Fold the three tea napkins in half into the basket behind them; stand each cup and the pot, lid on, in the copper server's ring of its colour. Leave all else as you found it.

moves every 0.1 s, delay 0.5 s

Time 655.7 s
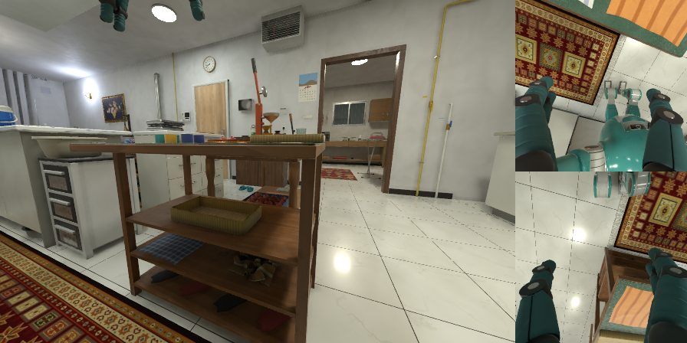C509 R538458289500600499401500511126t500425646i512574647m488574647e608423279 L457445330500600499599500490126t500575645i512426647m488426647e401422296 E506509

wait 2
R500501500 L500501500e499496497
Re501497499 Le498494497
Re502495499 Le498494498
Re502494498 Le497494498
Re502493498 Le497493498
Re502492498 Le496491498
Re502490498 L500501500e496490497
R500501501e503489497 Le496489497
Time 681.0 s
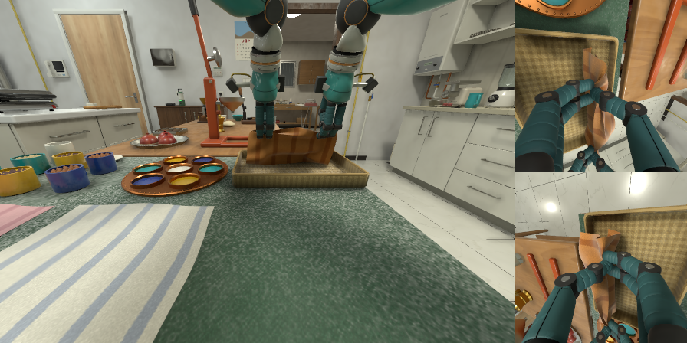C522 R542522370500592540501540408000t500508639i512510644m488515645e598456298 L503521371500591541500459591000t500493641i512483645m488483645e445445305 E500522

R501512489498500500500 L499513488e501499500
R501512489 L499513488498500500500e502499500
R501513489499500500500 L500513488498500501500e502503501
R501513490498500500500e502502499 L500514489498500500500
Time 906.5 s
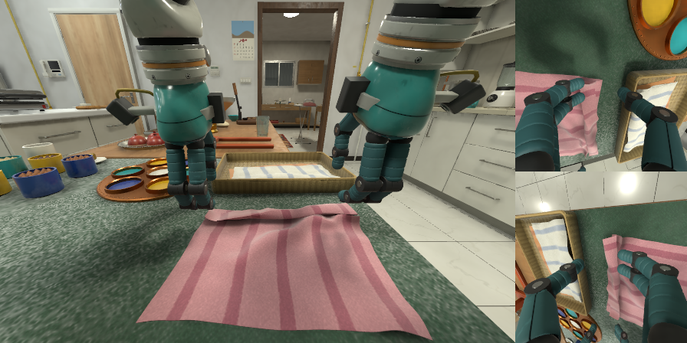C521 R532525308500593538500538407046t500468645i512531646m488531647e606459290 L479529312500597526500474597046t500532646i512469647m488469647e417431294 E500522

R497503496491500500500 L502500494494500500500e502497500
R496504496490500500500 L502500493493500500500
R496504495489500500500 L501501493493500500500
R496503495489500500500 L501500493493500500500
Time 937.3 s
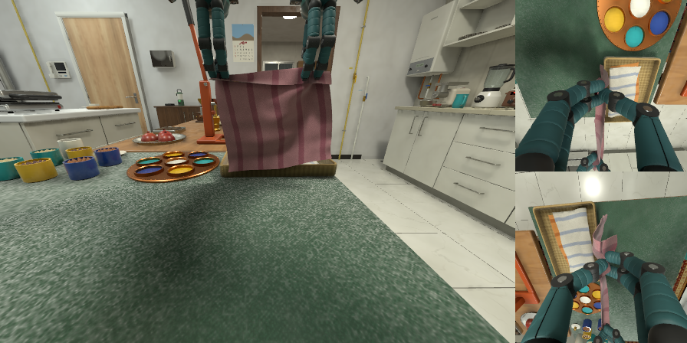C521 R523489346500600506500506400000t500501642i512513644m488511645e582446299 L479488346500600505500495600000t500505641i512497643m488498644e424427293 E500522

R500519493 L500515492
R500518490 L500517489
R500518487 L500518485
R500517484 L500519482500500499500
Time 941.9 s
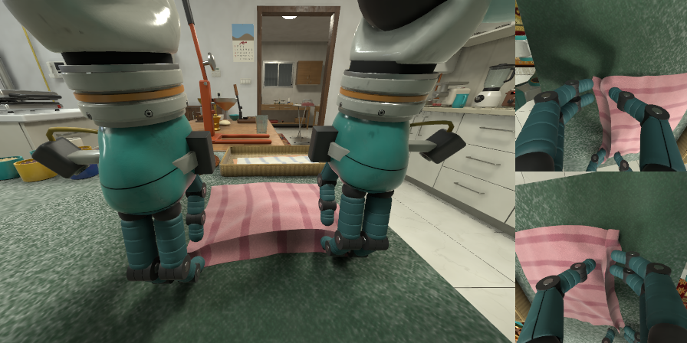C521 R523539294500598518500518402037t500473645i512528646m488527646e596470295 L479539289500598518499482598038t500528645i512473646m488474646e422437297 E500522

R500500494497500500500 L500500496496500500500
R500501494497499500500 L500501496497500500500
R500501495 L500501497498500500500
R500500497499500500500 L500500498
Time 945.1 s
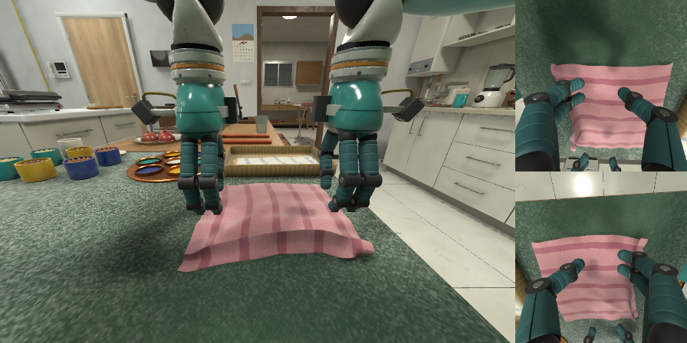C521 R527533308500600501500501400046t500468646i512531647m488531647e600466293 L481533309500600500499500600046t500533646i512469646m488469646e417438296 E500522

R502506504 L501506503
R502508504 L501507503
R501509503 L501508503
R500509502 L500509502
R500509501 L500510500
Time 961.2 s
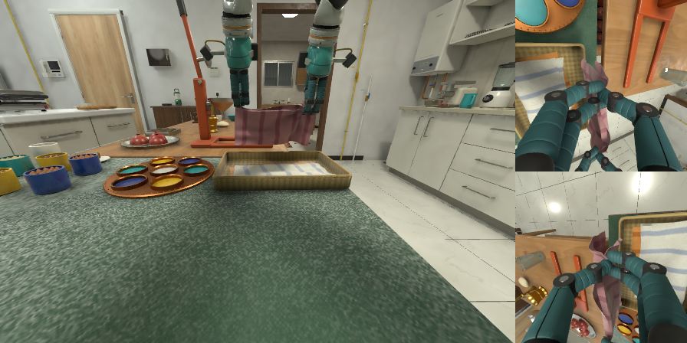C522 R535504380499591542501542409000t500506639i512516645m488515645e587456300 L489500376499590543499457590000t500503639i512497641m488510641e438436299 E500522

R500515493 L500516493
R500514492 L501515492
R500512491 L500513491
R500511490 L500512489499500499500
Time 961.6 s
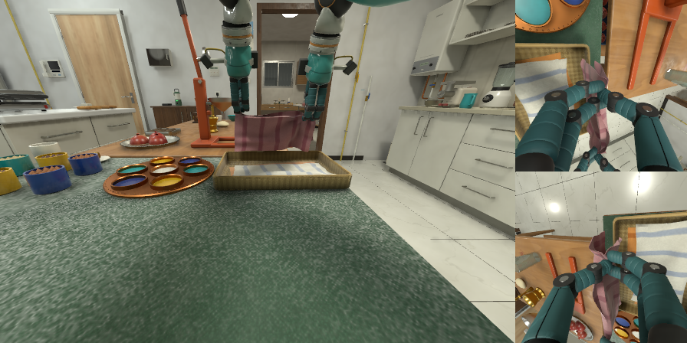C522 R535509377499591542501542409000t500506639i512516645m488515645e589458299 L489505374499590543499457590000t500503639i512497641m488510641e437437299 E500522

R500510489499500499500 L500511487
R501510488 L500511487499500500500
R501510488499500500500 L500511486498500500500
R500510488498500500500 L500512487498500500500
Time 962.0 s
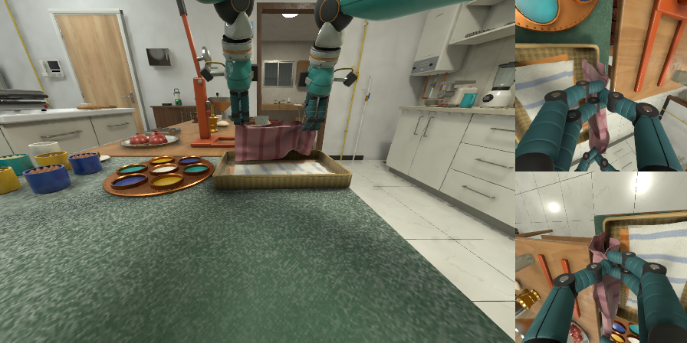C522 R535515373499591542501542409000t500506639i512516645m488515645e592460299 L489512371499590543499457590000t500503639i512497641m488510641e436437299 E500522

R499509489498500500500 L500512487498500500500
R500509490498500500500 L499512487498500500500
R500510489498500500500 L499511488498500500500
R500509489498500500500 L500511488498500500500
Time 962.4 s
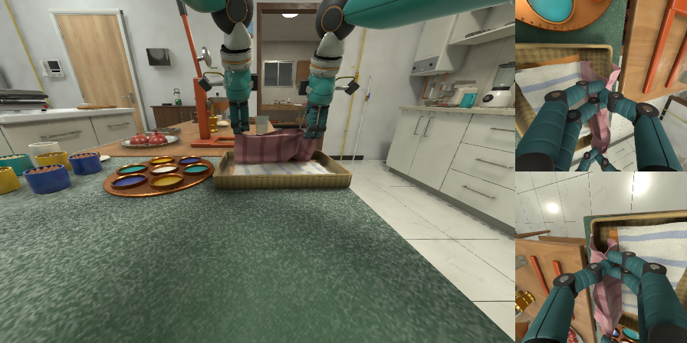C522 R535519368500591542501542409000t500506639i512516645m488515645e594462298 L490517366499591542499458591000t500503639i512497641m488510641e434438299 E500522

R500508489498500500500 L500511487497500500500
R500508489497500500500e503499498 L500510487497500500500
R500508489497500500500 L500510487497500500500
R500507489497500500500 L500509486497500500500
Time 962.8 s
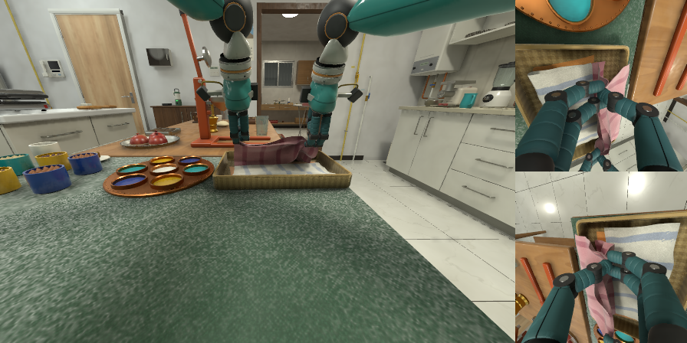C522 R535524364500592539501539408000t500506639i512516645m488515645e596463297 L489522360499592539499461592000t500503639i512497641m488510641e433439299 E500522

R500508487497500500500 L500510486497500500500
R499506488497500500500 L500508487497500500500
R500505490497500500500 L500507488
R500504492 L500504491498500500500
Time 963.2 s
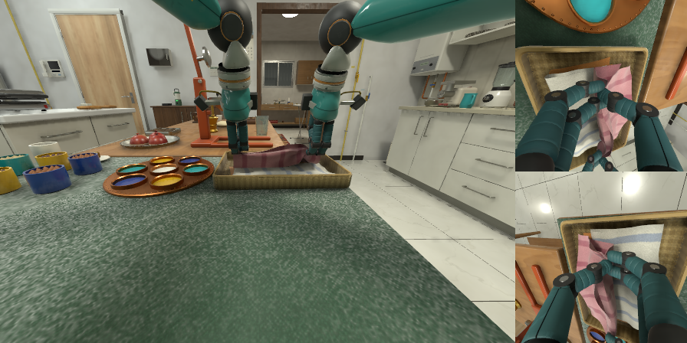C522 R535527358500593536501536407000t500506639i512516645m488515645e597464296 L490526354499593536499464593000t500503639i512497641m488510641e432439299 E500522

R500503493498500500500 L500503493498500500500
R500502495 L500503495
R500501497 L500502496499500500500
hold
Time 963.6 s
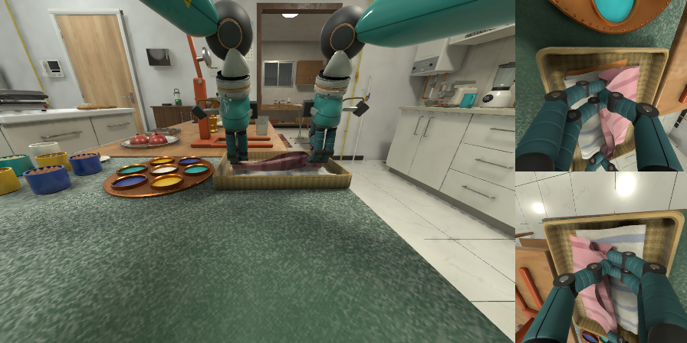C522 R535531353500595532501532405000t500506639i512516645m488515645e598465296 L490531348499595532499468595000t500503639i512497641m488510641e431441299 E500522

hold
hold
R500500500
R500500498499500500500 L500500499499500500500
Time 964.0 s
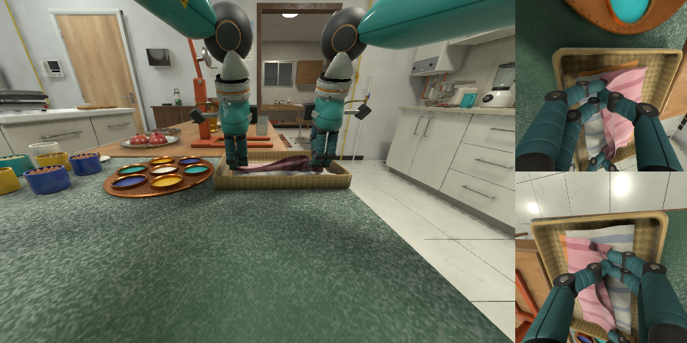C522 R535532350500596529501529404000t500506639i512516645m488515645e599465295 L490532345499595530499470595000t500503639i512497641m488510641e431441299 E500522

R500500496498500500500 L500500497498500500500
R500499495498500500500 L500499497498500500500
R500499494497500500500 L500499496497500500500
R500500493496500500500 L500500495497500500500
R500500493497500500500 L500500495497500500500
R500500493497500500500 L500500496497500500500
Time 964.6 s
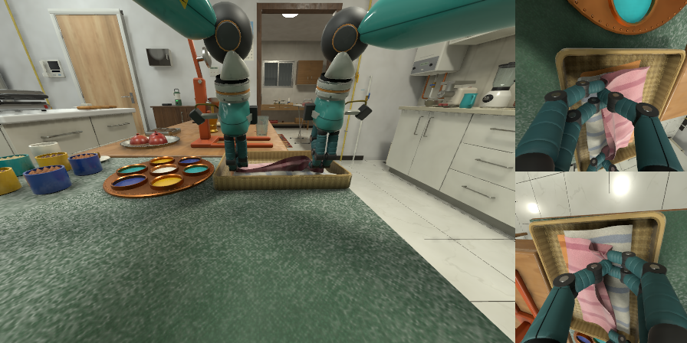C522 R535532350500596528501528404000t500506639i512516645m488515645e599465295 L490532345499596528499472596000t500503639i512497641m488510641e431441299 E500522

R500500493497500500500 L500500496497500500500
R500500494497500500500 L500500496497500500500
R500500495
R500500497499500500500 L500500499499500500500
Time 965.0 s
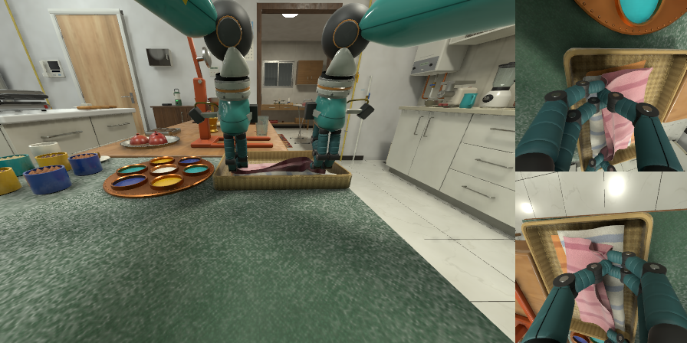C522 R536532347500597524501524403000t500506639i512516645m488515645e599465295 L490532343500597524499476597000t500503639i512497641m488510641e430441299 E500522

R500500499499500500500 L500500499
hold
hold
hold
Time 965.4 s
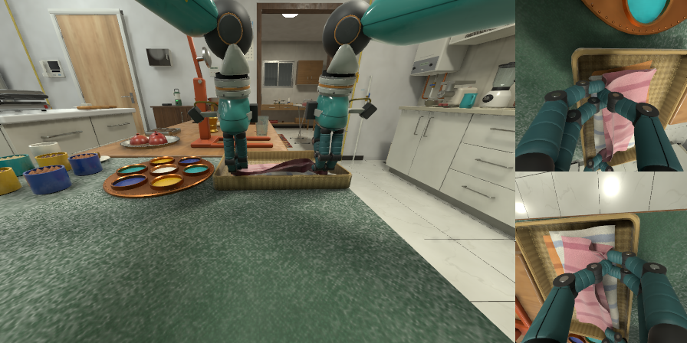C522 R536532344500598520501520402000t500506639i512516645m488515645e600465295 L490532341500598520499480598000t500503639i512497641m488510641e430442299 E500522

hold
hold
hold
hold
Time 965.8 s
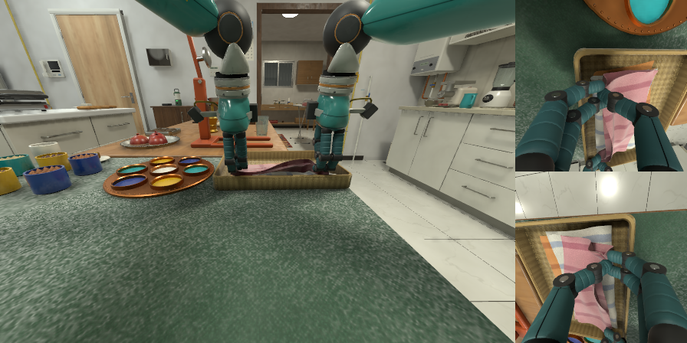C522 R536532343500598519501519402000t500506639i512516645m488515645e600465295 L490532341500598520499480598000t500503639i512497641m488510641e430442299 E500522

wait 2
R500499500t500517488i500481492m500481492 L500499500t500485491i500509495m500512492
R500498501499500500500t500503497i500489496m500489496 L500498501499500500500t500496498i500501500m500498499
R500498501t500482504i500500501m500501500 L500498502t500511504i500488504m500478504
R499498501498500500500t500471506i500506502m500507502 L500498502498500500500t500519506i500482505m500471505
R500497502t500470506i500508502m500508502 L500497502t500520506i500482504m500475505
R500496502499500500500t500483503 L500497502498500500500i500490502m500478505
R500497502498500500500t500494501i500503500 L500497502
R500497502m500501500 L500498502499500500500t500502500
R500498501499500500500t500501500 L500498502499500500500m500498500
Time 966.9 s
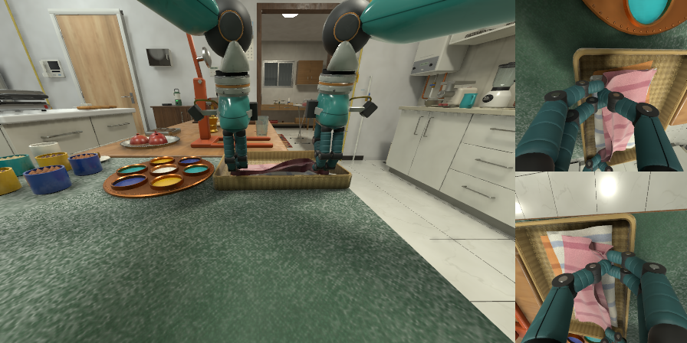C522 R536531344500598518501518402000t500498641i512515645m488514644e599465295 L490531341500598518499482598000t500504639i512492644m488504641e430442299 E500522

R500498500499500500500 L500498501
R500498500 L500498501499500500500m500499500
R500497501 L500496501
R500495501 L500494501
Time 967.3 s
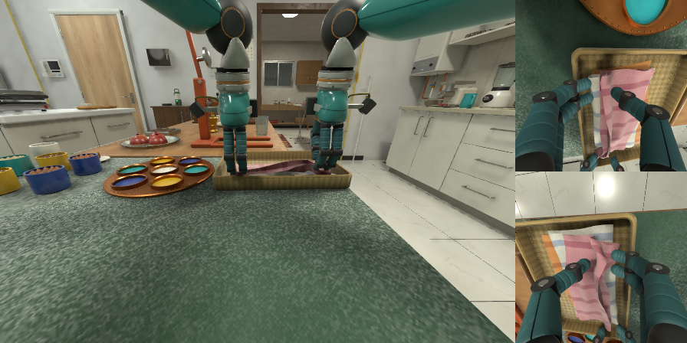C522 R535530344500599515501515401029t500476645i512522647m488522647e598464296 L490530342500599516499484599027t500523646i512478646m488480646e430442299 E500522

R500492501 L500491502
R501490502 L499490504
R501489504 L499489505
R500489505 L499489506
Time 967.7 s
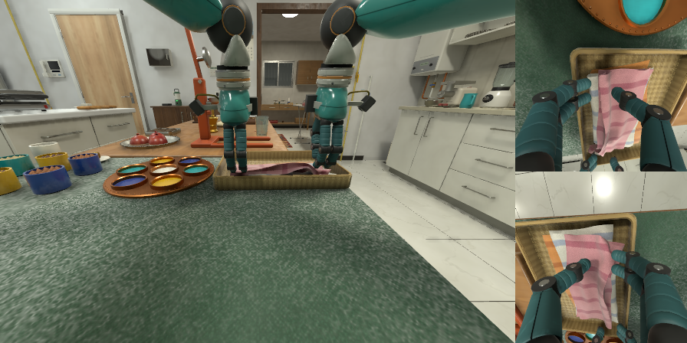C522 R535529345500599514501514401028t500477645i512522646m488522647e598464296 L490529342500599514499486599028t500523645i512478647m488478646e430442299 E500522

R500490505 L499489507
R501491506 L499489508
R501491508 L498490509e503495499
R501492508 L498493509
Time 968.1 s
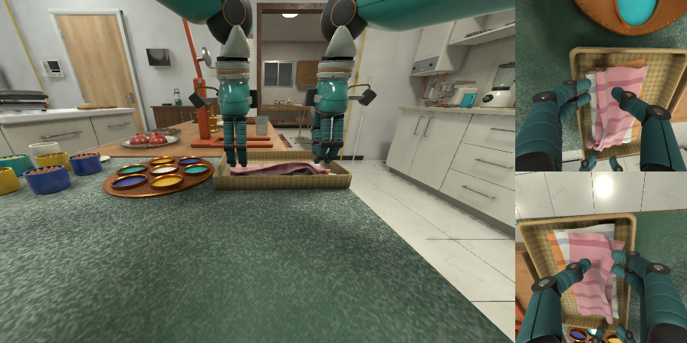C522 R536525345500599514501514401028t500477645i512522646m488522647e598462296 L490525343500599514499486599028t500523645i512478647m488478646e430440299 E500522

R502494507 L498495508
R501497505 L498497506
R501497504 L499498504
L500499502
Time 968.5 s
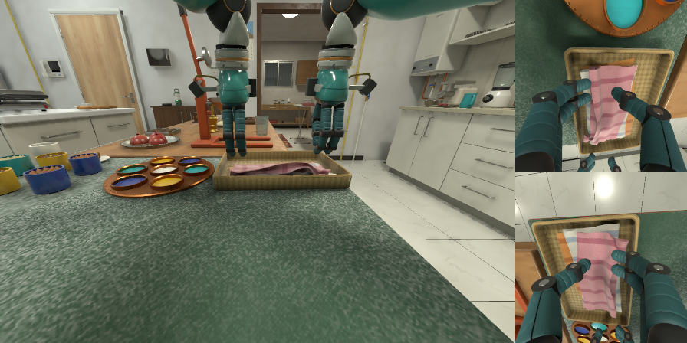C522 R536521348500599514501514401028t500477645i512522646m488522647e596460296 L489520346500599514499486599028t500523645i512478647m488478646e431439299 E500522

hold
L500500500
hold
Lt500504500i500495500m500495500
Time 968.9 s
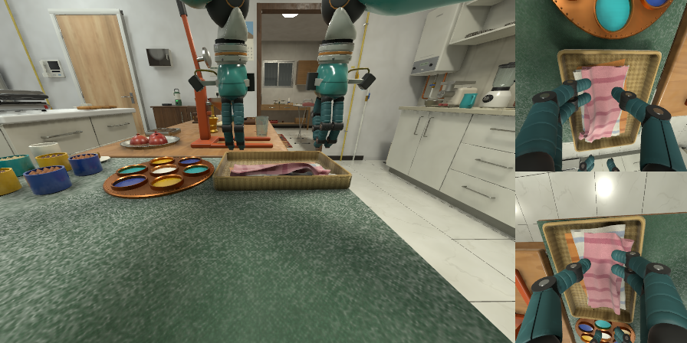C522 R536518351500599514501514401028t500477645i512522646m488522647e595460297 L488518350500599514499486599028t500523645i512478647m488478646e431439299 E500522

R498501500 L499500500t500513500i500487500m500487500
R496501500499500500500 Lt500520500i500479500m500479500
R493502500498500500500 L498499499500501501500t500517500i500482500
R490503500498500500500 L496499499
R487505500498500500500e488500505 L495499499501502500500
R486506500498500500500 L494498498501502500500t500502500
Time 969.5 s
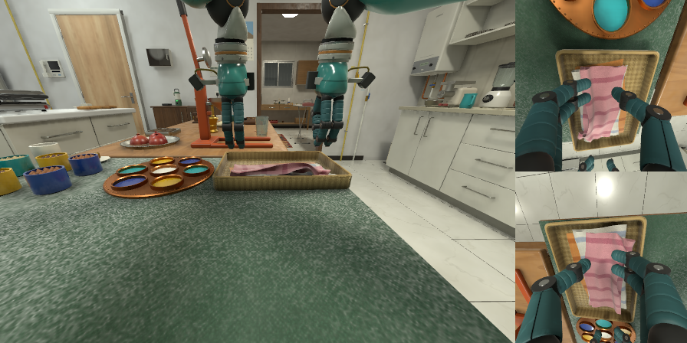C522 R536518351500599514501514401028t500477645i512522646m488522647e595460297 L488518350500599514499486599032t500525645i512476647m488476647e431439299 E500522

R487508500498500500500 L493498498500503500500
R489510500498500500500 L493498497500503500500
R491511500 L492497497500503500500
R493512500 L490497497501504501500
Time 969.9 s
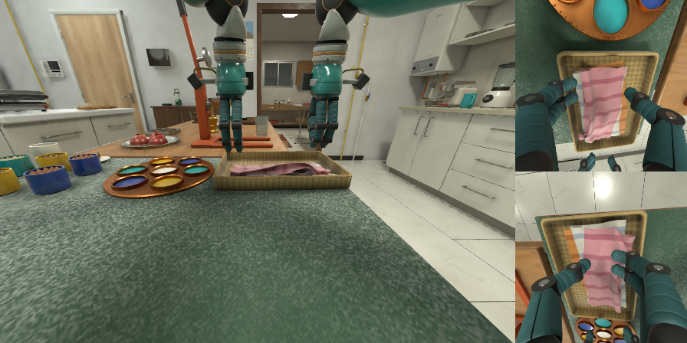C522 R533519351500599512501512401028t500477645i512522646m488522647e591460299 L487518350500599514500486599069t500544645i512457647m488457647e430438298 E500522

R495514499 L489497496501504501500
R496515498500500501500 L488497496500505501500
R498516498 L487496496500505501500
R501515498 L486496496500505501500
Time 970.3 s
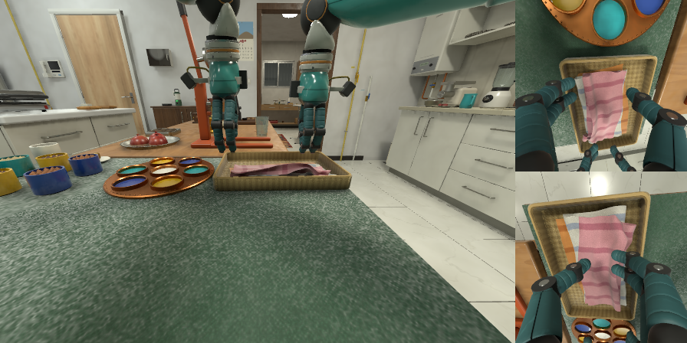C522 R528523351500600509501509400028t500477645i512522646m488522647e586462300 L484517348500599515504485599071t500545645i512456647m488457646e426437297 E500522

R503512499 L485497495500506501500
R503509500 L485498495500506501500
R503507500 L485498495500506501500
R502504500 L485499495500506502500
